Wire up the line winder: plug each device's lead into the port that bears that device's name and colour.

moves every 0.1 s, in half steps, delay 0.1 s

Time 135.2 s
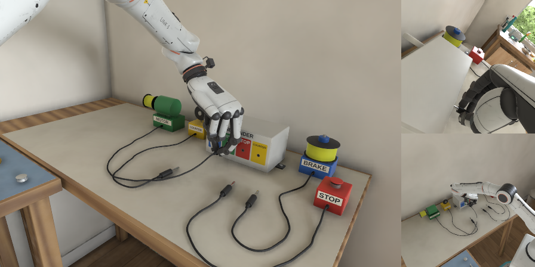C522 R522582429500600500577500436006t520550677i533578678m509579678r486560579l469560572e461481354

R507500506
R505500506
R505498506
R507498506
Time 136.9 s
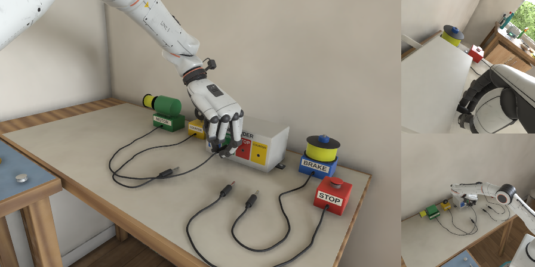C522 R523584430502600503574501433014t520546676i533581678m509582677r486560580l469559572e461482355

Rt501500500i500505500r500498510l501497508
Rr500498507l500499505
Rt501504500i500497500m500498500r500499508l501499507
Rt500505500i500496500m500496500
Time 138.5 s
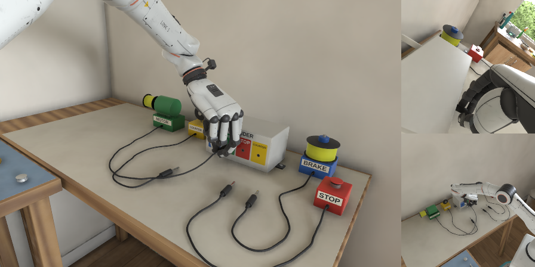C522 R523583429502600503574501433007t521549676i534578678m509576677r486557591l470555582e461482355

R506498508r500500496l501501496
R511498512r500501496
R514498515501500498500i497478491r500501496l500501497
R514498517t507542482i497477491r500501496l500501497
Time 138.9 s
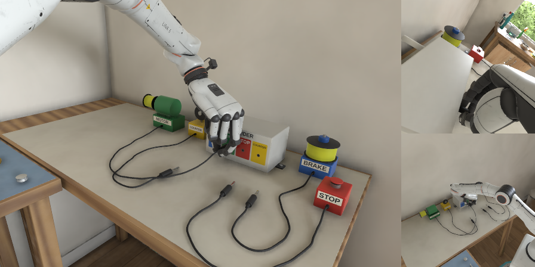C522 R524583431502600503574500432006t519550676i532578678m507577678r486557586l470557577e461484356

R512498516
R512498514m500479489r500501497l500501497
R514498515
R512498514t509543482i494477490r499502498l500501498
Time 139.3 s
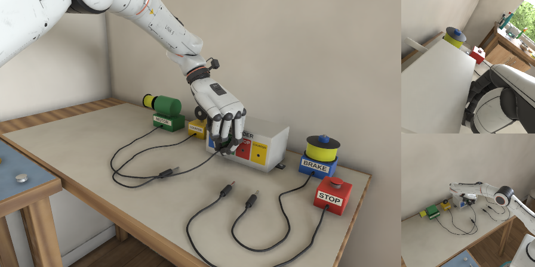C522 R525583432502600502573500432006t518550676i535578679m510577678r486558582l469558574e462487357

hold
hold
R506498508t508544481m496478489r500502499
R500498500
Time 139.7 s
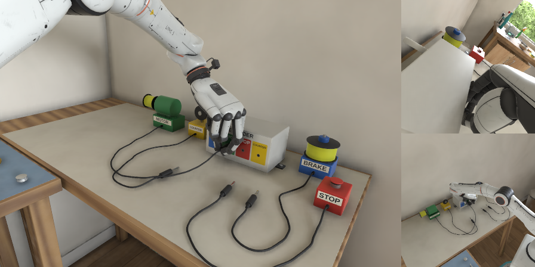C522 R525583432502600502573500431006t518550676i536577679m511577678r486560580l469559572e463488358

R497498495
R495498494
R497498495
hold
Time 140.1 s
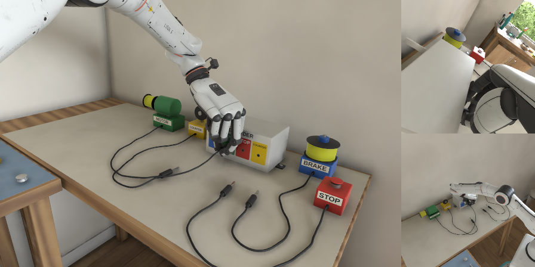C522 R525583432503600503574500432006t519550676i536577679m506576679r486561580l469559572e462485357

hold
R499498498t507540484i493480492m501480489r500500501l500500501
R500498500t504522493i496491496m501492494r500498505l501498505
R500496500t503502499i498506499m501508499r500495508l501497510
R501496498t502494500i499511500m500512499r500498506l500499507
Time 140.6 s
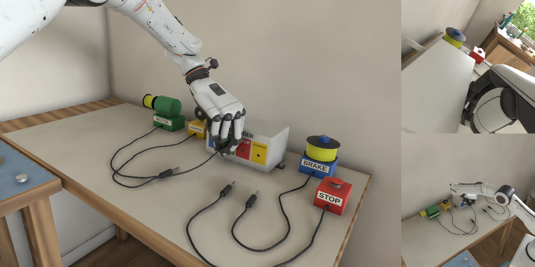C522 R525583432503600503574500432006t519550676i535578679m509577679r486560582l469558574e462485356

Rt502492501i499511500m501512500l500499503
Rt502493501i499507500m501507501r500500503l501500502
Rt500498500i499501499m500501500l501500502
Rr500500503l501500503
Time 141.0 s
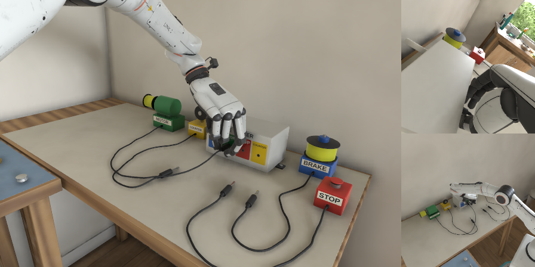C522 R525583432503600503574500433026t521543677i534590678m509590678r486558588l469556581e462485356

R499496498t500503500i500497500m500497500r500500504
R493482488t500507499i500498500m500497499r500500502
R488470476t500502500i500499500m500498500r500500502
R488468457500498500500i500499500
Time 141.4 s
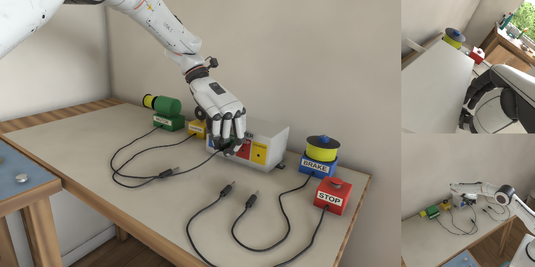C522 R524582431503600503574500433020t522546676i533588678m509588678r486557593l470556584e461483355

R492476437498496499500
R499486420498492501500
R503498413498490501500
R504506411498488501500
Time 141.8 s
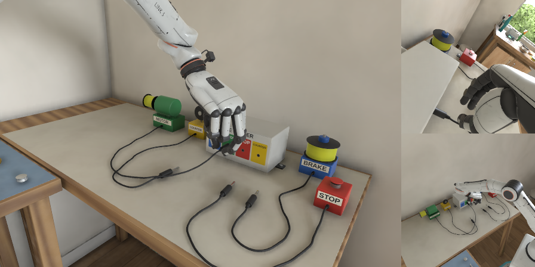C522 R523577419503600503576500435019t521546676i533587678m509587678r486557594l470556584e459469346

R502512415496488501500
R503520426496490501500
R503528440496490501500
R504530459498490501500
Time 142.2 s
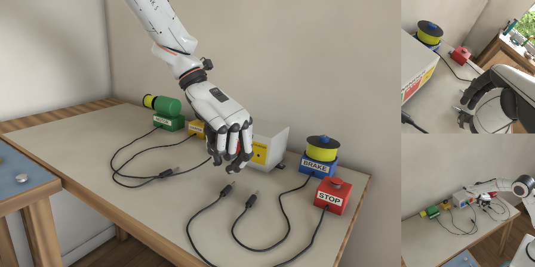C522 R523580400501600502582500443019t521546676i533587678m509587678r486557594l470556584e458459334

R501528475498492501500
R500516487
hold
hold
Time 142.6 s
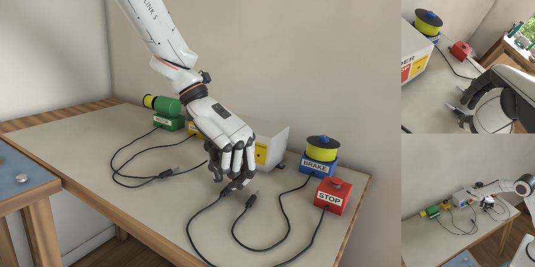C522 R524586394500600500585500448019t521546676i533587678m509587678r486557594l470556584e458458333

R499506498
R499514498500498500500
R499520498
R501520496
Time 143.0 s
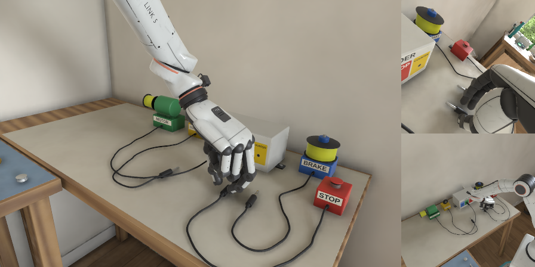C522 R524588394500600500586500449019t521546676i533587678m509587678r486557594l470556584e458459333

R501520496
R501516498
R499510498
hold
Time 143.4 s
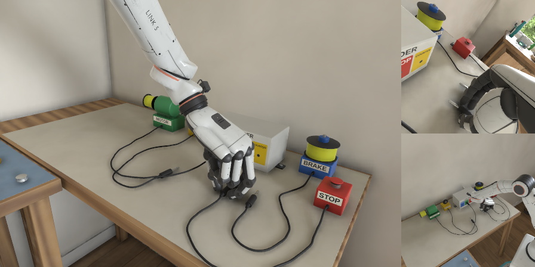C522 R524591394500600500586500449019t521547676i533587678m509587678r486557594l470556584e459460335

Rt501498501
hold
Rt501501501i500498500m500497500
Rt501504500i500495500m500495500
Rt501504500m500495500
Rt501505500i500495500m500495500
